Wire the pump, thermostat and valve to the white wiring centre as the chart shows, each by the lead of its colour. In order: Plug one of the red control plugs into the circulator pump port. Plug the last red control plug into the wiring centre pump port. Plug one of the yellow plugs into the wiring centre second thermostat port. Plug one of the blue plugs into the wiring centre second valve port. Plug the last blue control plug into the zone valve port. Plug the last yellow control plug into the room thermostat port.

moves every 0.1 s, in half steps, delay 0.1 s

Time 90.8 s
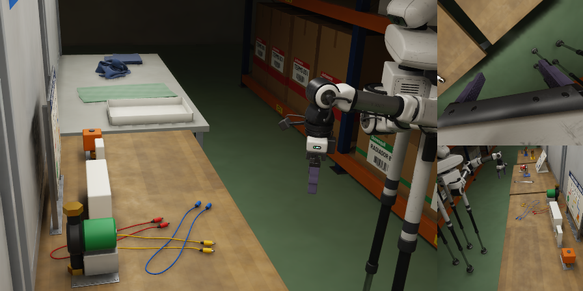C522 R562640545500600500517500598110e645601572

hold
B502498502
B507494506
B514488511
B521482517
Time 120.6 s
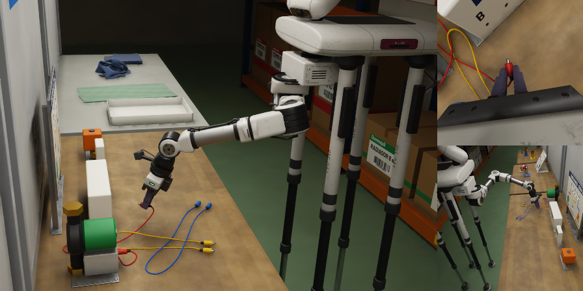C522 R446696610464593506515499599014e553614603

R486500504498460500500
R482504503500462500500
R472508502500464500500
R455518499500470500500e445498512
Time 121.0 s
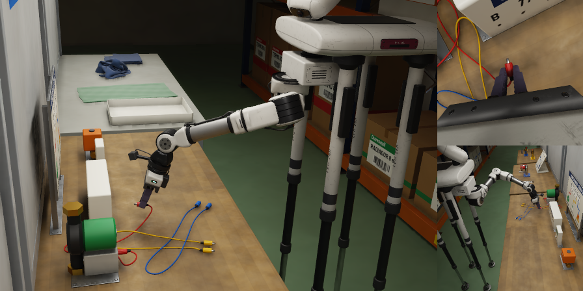C522 R443696610464593496488499599014e547610605

R443524497500480500500e435514512
R446526494500490500500e443520511
R459522496e462524506
R477512497e478514503
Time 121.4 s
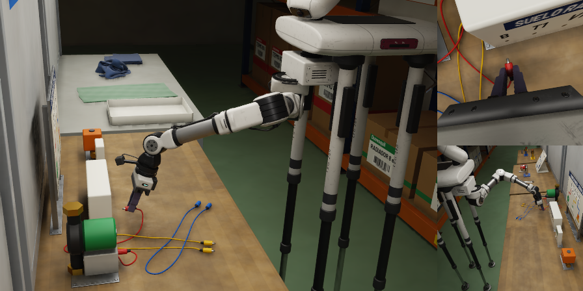C522 R433701610465593492476499597014e536613608

hold
hold
hold
R500500500500498500500
R498500500
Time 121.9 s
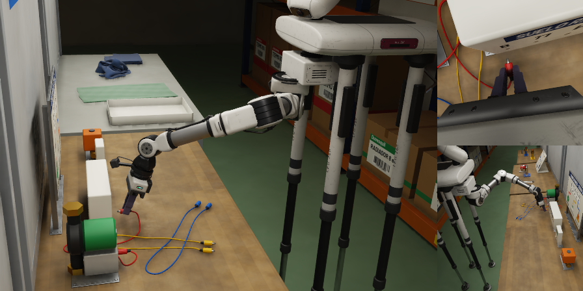C522 R431702610465593492476500597014e535614608

R490498502
R484498502
R480498503
R484498500
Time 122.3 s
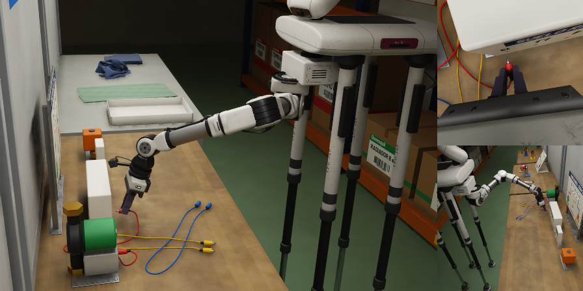C522 R429702610465593492475499597014e533615608

R486498498
R487500496
R485500496
R483498497
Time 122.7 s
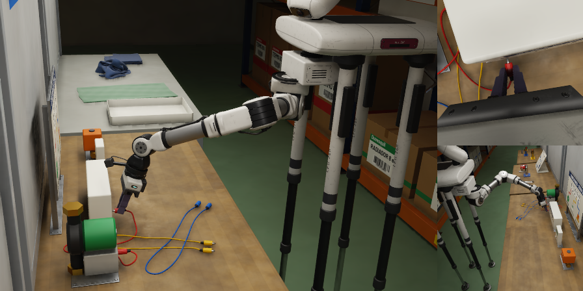C522 R426701610465593492475499597014e531616609

R479498495
R477500495
R479500495
hold
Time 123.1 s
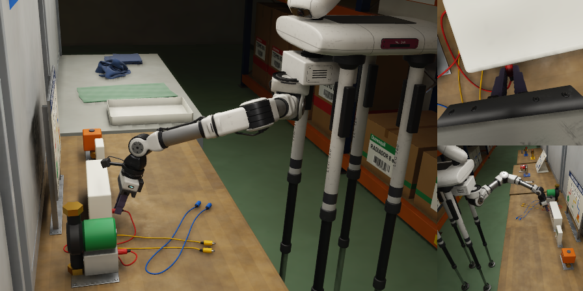C522 R424701609467594492475500597014e529617610

hold
R491500497
R498500498
R500500500
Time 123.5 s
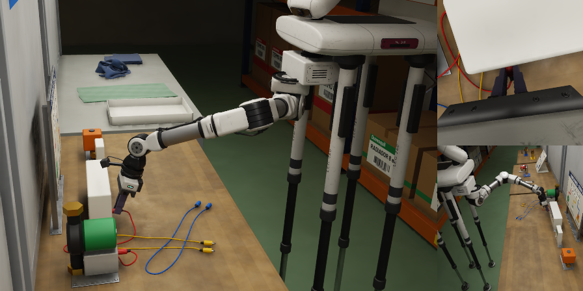C522 R424701609466594492475500597014e529617609

R502500500
hold
hold
R500500500500500500518
R498500500
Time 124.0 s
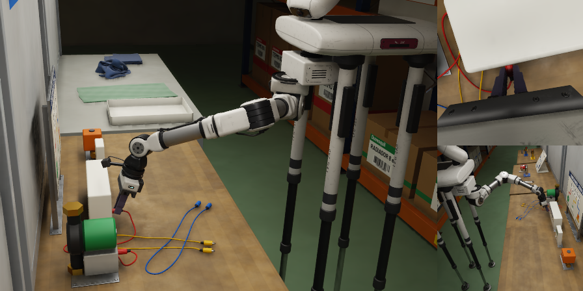C522 R424701609465593492475499597014e530617609

hold
hold
hold
hold
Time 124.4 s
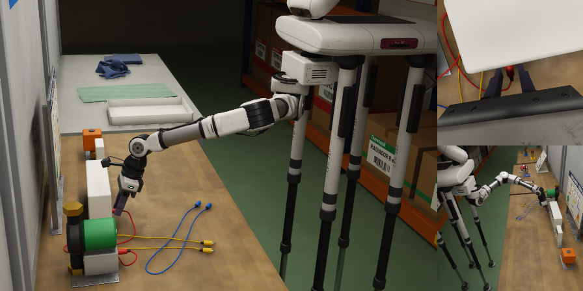C522 R424701609465593492475500597032e530617609

hold
R510482502e510480500
R523466505e522466499
R535458501500490500500
R542466498500478500500
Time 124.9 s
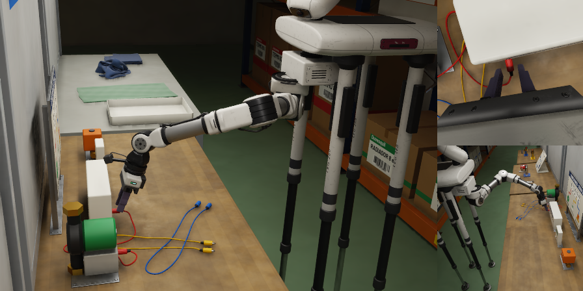C522 R428696610465593491473500596032e533611609

R543480489500468500500
R540492486500462500500e524480498
R538500484500460500500e521498495
R536502484500460500500
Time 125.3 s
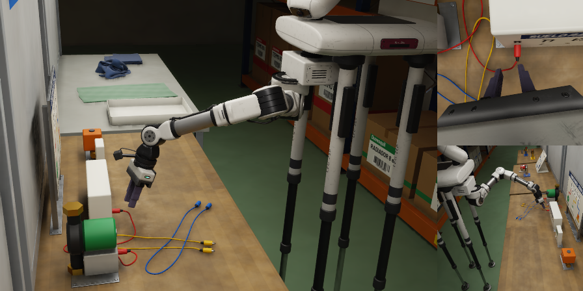C522 R436694607468593482450500587032e539607608

R536502484500460500500e516498496
R538502482500458500500e519510491
R538502484500458500500e517512491
R538502482500460498500e514502496
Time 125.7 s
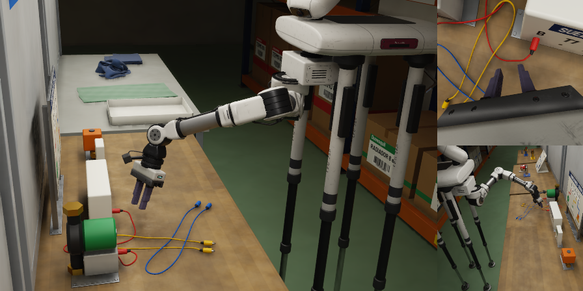C522 R444694604474593474428499569032e543608607

R538500484500460498500e510490500
R538502484500460500500e507486503
R538502484500460500500e510498498
R538502484500460500500e515518492
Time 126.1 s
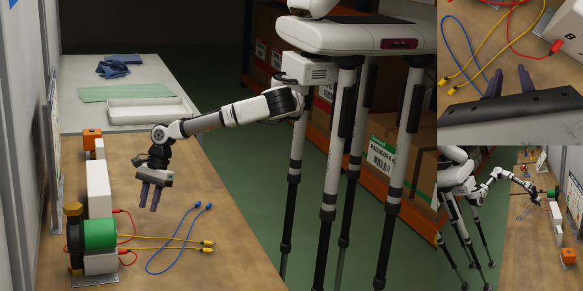C522 R451694601483593468411499546032e544606607

R538502484500458500500e517522489
R538502484500458500500e508506497
R536502482500460498500
R538502484500460498500
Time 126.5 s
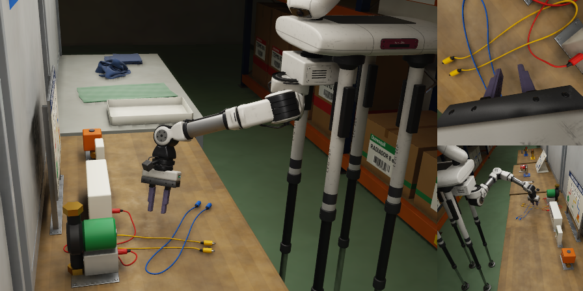C522 R459695597493593465402500519032e547608606

R538502484500460500500
R538502484500458500500
R538502484500458500500
R538502484500460500500e506492501
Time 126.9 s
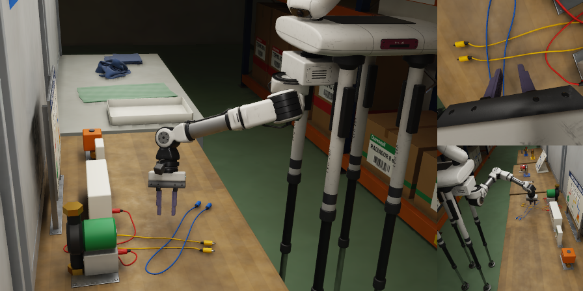C522 R467695594503593464400500490032e549609605

R538502484500460500500
R536500484500460500500
R536502484500460500500
R538502484500460500500
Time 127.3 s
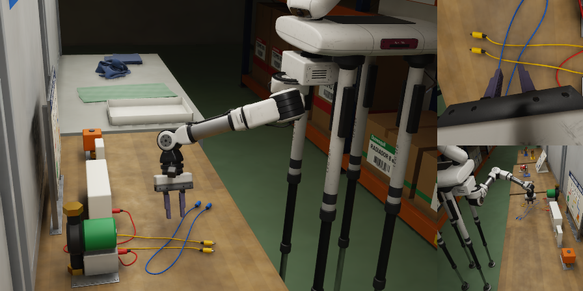C522 R474695591512593467407499463032e551608605

R538502484500458500500
R538500484500458500500e510500498
R536502484500460500500e510494500
R538500484500460498500
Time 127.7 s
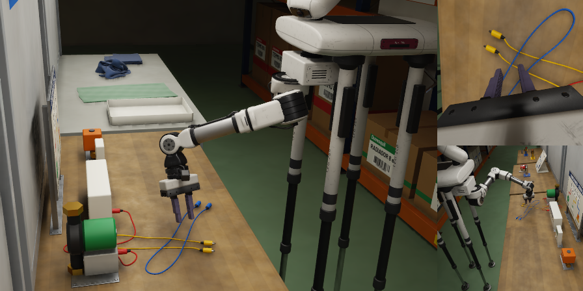C522 R481696588521593471421499438032e553608605

R540502484500460498500
R538502484500460500500
R538502484500460500500
R536500484500458500500
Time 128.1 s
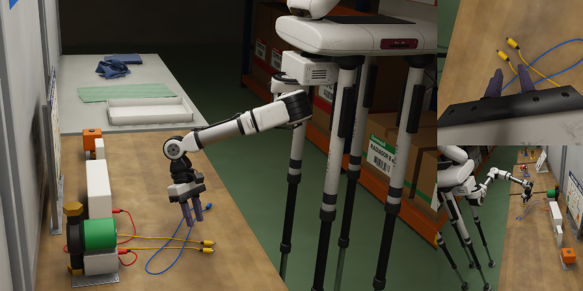C522 R489696584529593479442499419032e556609604

R536500484500460500500
R532502487500464500500e516498500
R527502490500472500500
R517500493500480500500
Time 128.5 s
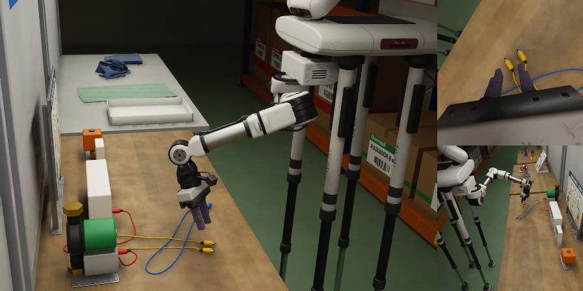C522 R496696582533593487464499407032e559609604

R509500495
hold
R500500500
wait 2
R499516504500496500500
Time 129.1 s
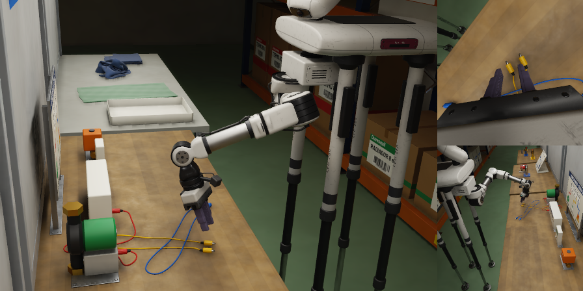C522 R497696581534593488468499405032e560609604

R499534506502490500500
R499552506502490500500
R499556504500492500500
R498552502e489526496
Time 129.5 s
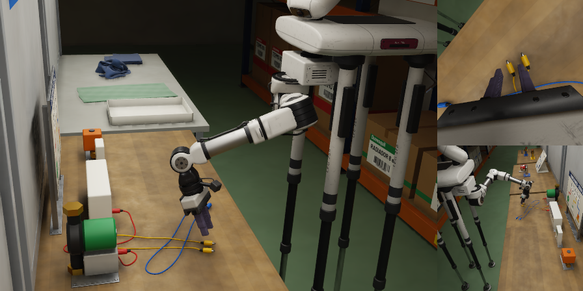C522 R497703582534593491473500404032e558615602

R500542500e491518497
R500528500
R500520502
R500510500
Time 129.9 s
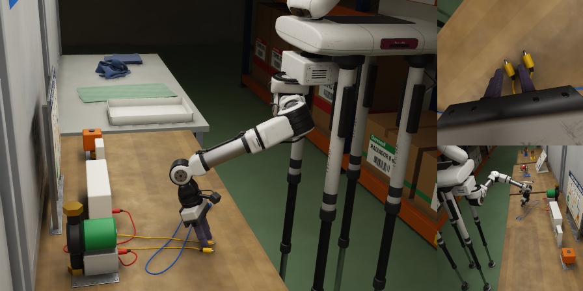C522 R497711582534593491474500403032e557618602

hold
R500502500500500500468
hold
hold
hold
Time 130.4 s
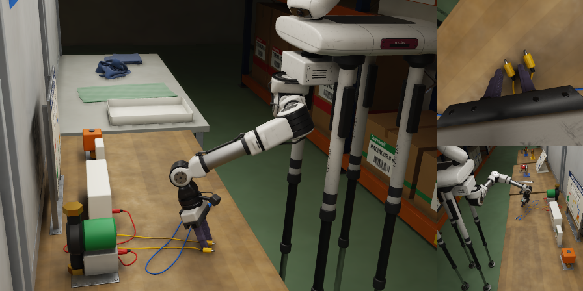C522 R497712582535593491474500403030e557619602

hold
hold
hold
hold
R500482502
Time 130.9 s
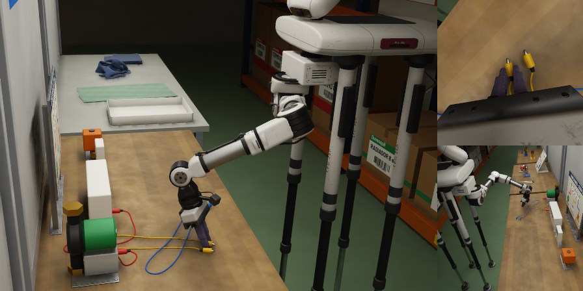C522 R497712582534593491474500403014e557619602

R496462503500506500500
R489448508500518500500
R480452517500530500500
R473458522500538500500e493464509
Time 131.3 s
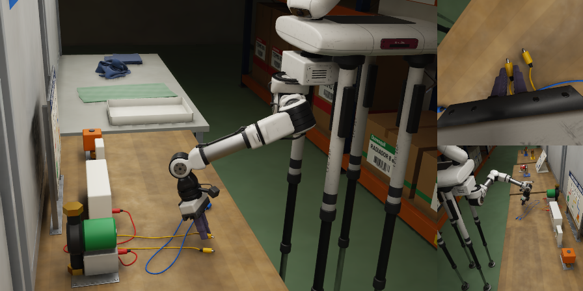C522 R495703584533593487463500407014e558614603

R471464525500540500500
R469470525500540500500
R470476527500540500500
R468484531502540500500
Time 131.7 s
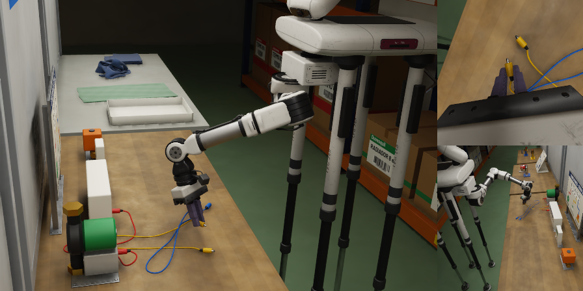C522 R489697589528593478439500421014e556609604

R465492534500540500500
R463498536500540500500e479490505
R463500536500540500500
R465500536500540500500
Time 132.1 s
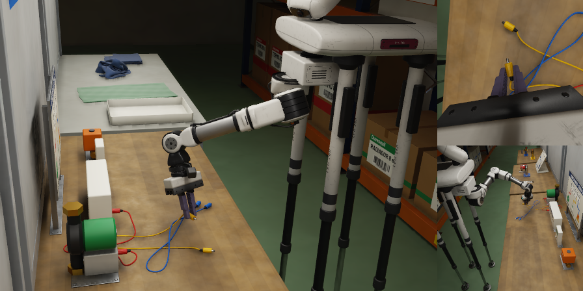C522 R482696596521593471419500441014e552607605

R465500534500542500500
R463500536500542500500
R463500536500540500500e481494505
R463500536500540500500
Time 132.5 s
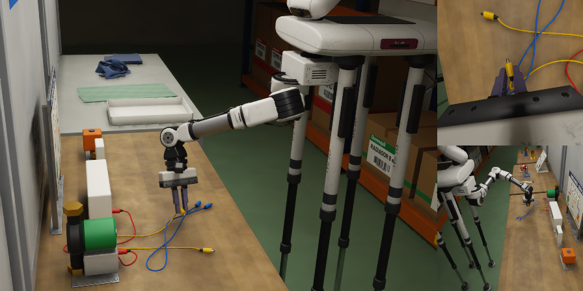C522 R474696603512593466406500466014e549607606

R463500534500540500500
R463500536500540500500
R463500536500540500500
R465500536500540500500e484498504
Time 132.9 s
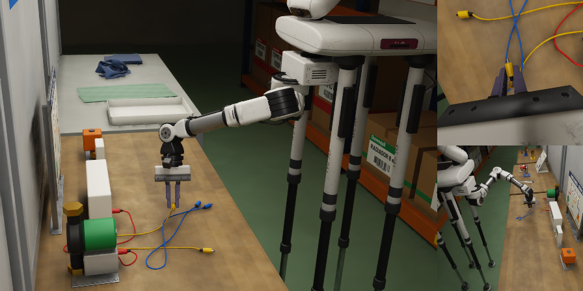C522 R467696611502593464400500494014e545607607

R465500536500540502500e486496504
R465500536500542500500e484498504
R463500536500542500500e484502502
R463500538502540500500e486504502
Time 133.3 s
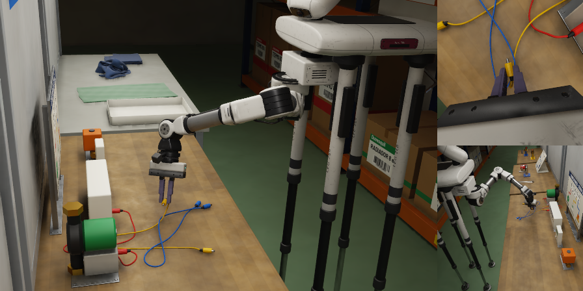C522 R460696618492593465403500523014e542607607

R463500536500540502500e484502504
R463500536500540500500
R463500536500540500500
R463498536500540500500
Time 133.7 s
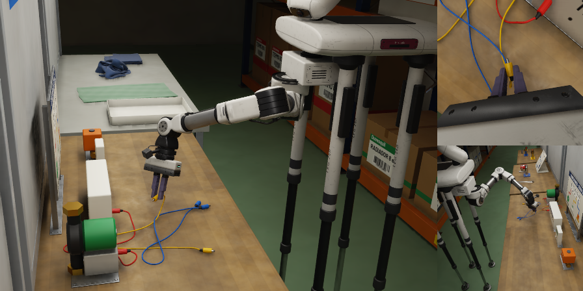C522 R452696625483593468413500549014e538607608

R463500536500542500500
R463500536500542500500e483504505
R465500536500540500500e483504505
R465500538500540502500e484504504
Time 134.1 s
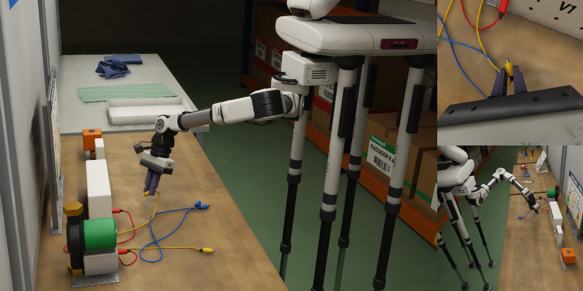C522 R445696632474593474430500571014e535609609

R463500538502540502500
R463500536500540500500
R463500536500540500500
R459502537500540500500
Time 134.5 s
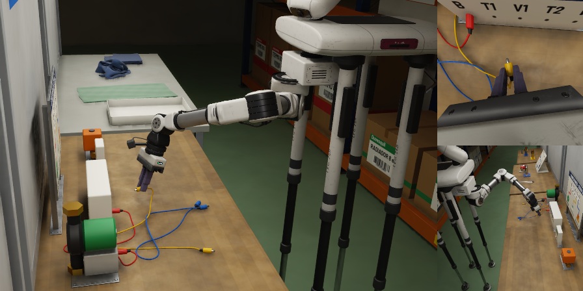C522 R438696640468593483453500588014e531611610

R453506536500538500500e469516509
R442516531500530500500e456520515
R435524524500520502500e450528518
R442526515500510500500e452526519
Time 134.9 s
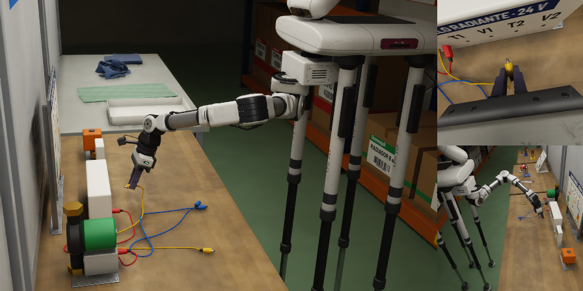C522 R427699646465593490473500596014e523615613

R457520509500506500500
R476510504
hold
hold
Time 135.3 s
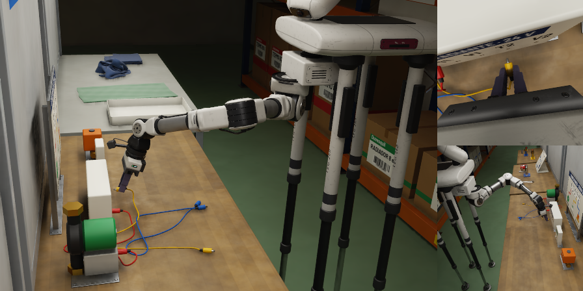C522 R421701647465593491475500597014e518618615

hold
hold
hold
R490500504
R483500505
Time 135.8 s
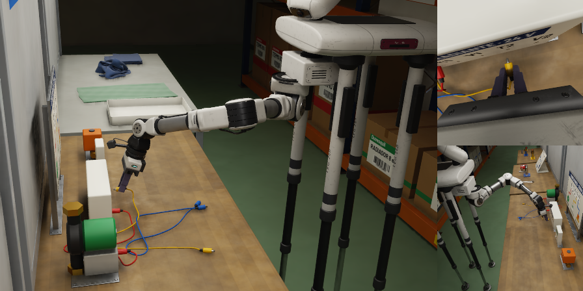C522 R420701647465593491475500597014e518618615

R481502505
R484502500
R486500498
R486498498
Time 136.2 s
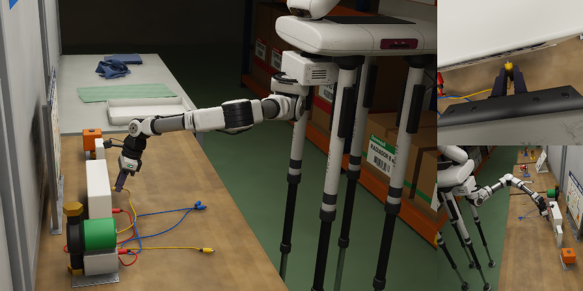C522 R417702648465593491475500597014e515620616

R485498496
R481500497
R479500495
R477502495
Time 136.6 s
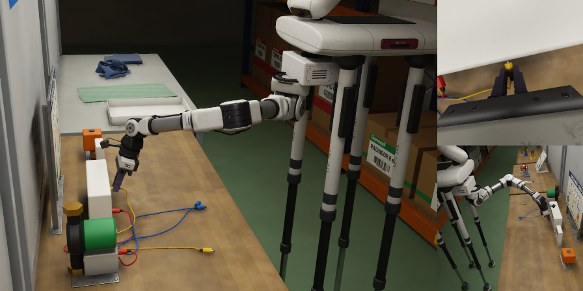C522 R415701647466594491475500597014e514621617

hold
hold
R492500499
R496500501
R500500502
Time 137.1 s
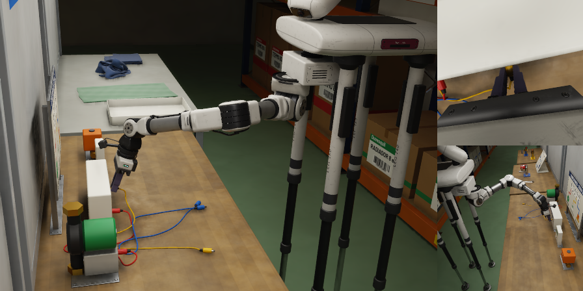C522 R414701647466594491475500597014e513621618

R502500502
hold
hold
R500500502500500500518
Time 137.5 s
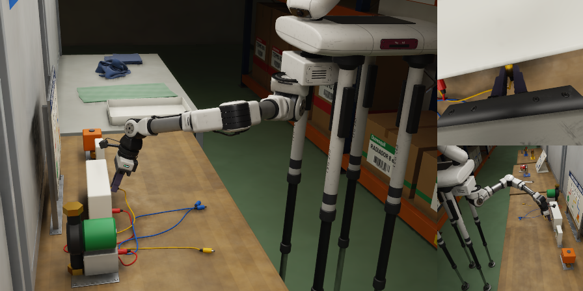C522 R414701647465593491475500597014e514621617

hold
R498500502
hold
R500500500
Re502494500
hold
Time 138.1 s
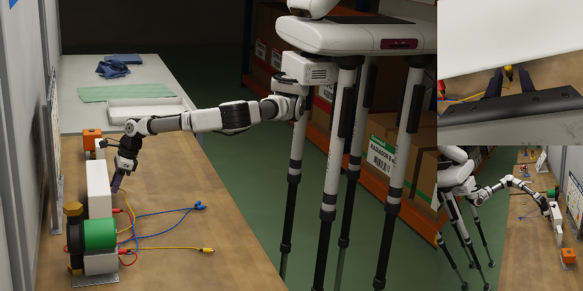C522 R414701648465593491475500597032e514621617

hold
hold
R510482502
R521466505500502500500
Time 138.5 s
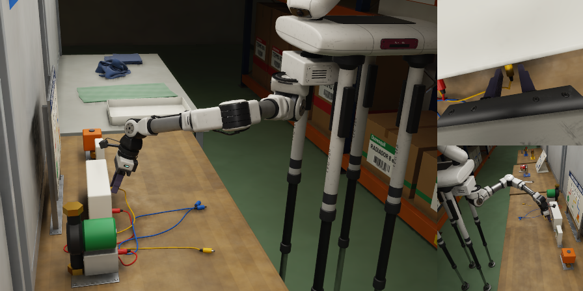C522 R415701648465593491475500597032e514620617

R533458505500510500500
R541466504500522500500e543476479
R540480498500532500500e547484477
R536492496500538500500e543498477
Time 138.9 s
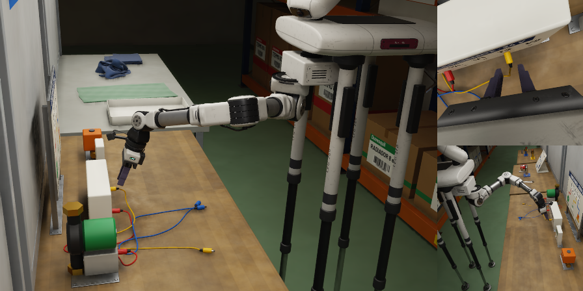C522 R422694648464593495488500599032e522615613

R532500497502540498500e541508477
R534502495502542498500e539512480
R534502495500542500500
R534502495500542500500
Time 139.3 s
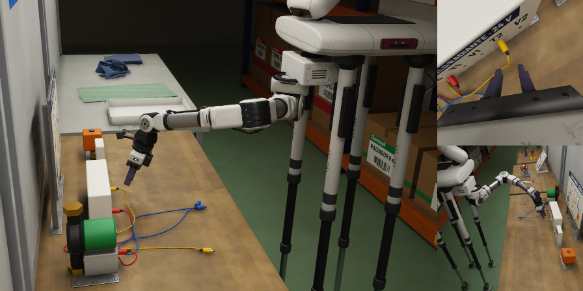C522 R429694647464593506516500599032e530617609

R534502495500540500500
R534502495500540500500
R534502495500542500500e532516487
R532502495500542500500e527512490
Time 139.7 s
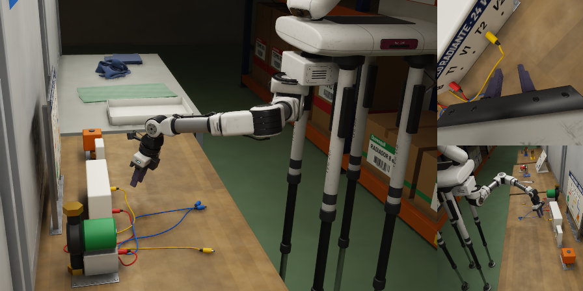C522 R436694646467593516544500590032e538621606

R534502495500542498500
R534502497500540498500
R534502495500540500500
R534502495500542500500
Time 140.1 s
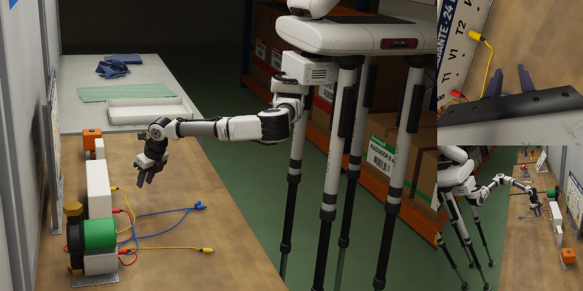C522 R442694645473593524567500574032e543624604

R534502495500542500500
R534502497500542500500e517516495
R534502495500540500500e516512496
R534500495500540498500e512508498
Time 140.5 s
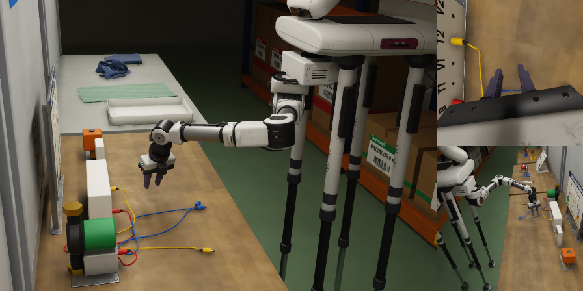C522 R449695644481593530586501552032e547628602

R534502495500540498500e508508499
R533504493500542500500e508510499
R531498493500542500500
R534502495500542500500
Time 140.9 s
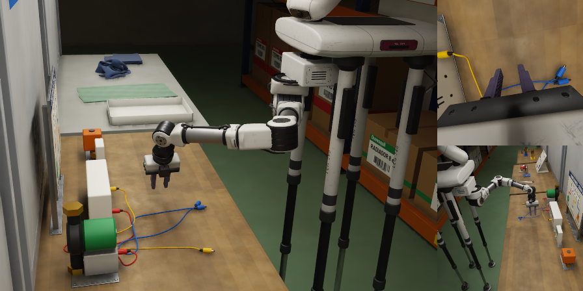C522 R456695643490593534597501525032e549629602

R534504497500540498500
R534502495500540500500
R534500495500540500500e502502500
R534500495500542500500e502500500
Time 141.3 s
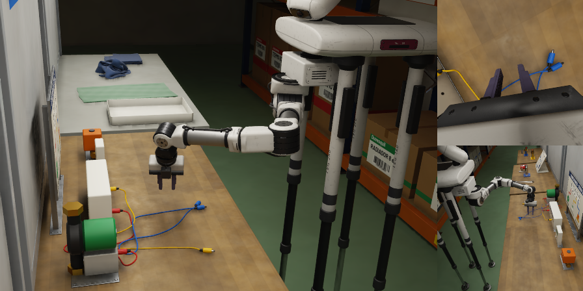C522 R463695642500593536600501497032e550632602

R534502495500542498500e500496500
R534504495500542498500
R534502495500540500500
R534502495500540500500
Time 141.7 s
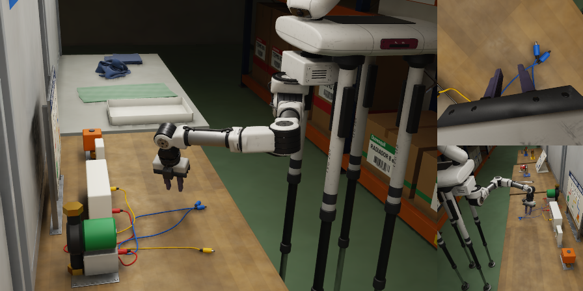C522 R469696641511593534595501468032e551632602

R534502495500540500500
R534500495500542500500e504496499
R534500495500542500500e506494499
R533500493500542498500e504490499
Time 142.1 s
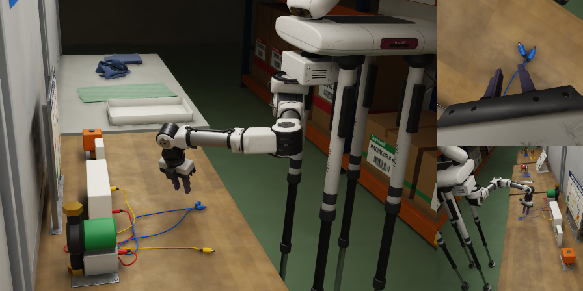C522 R476696640520594530582501443032e552631601

R533504493500540498500e506494499
R533502493500540500500
R534502495500540500500
R534502495500540500500
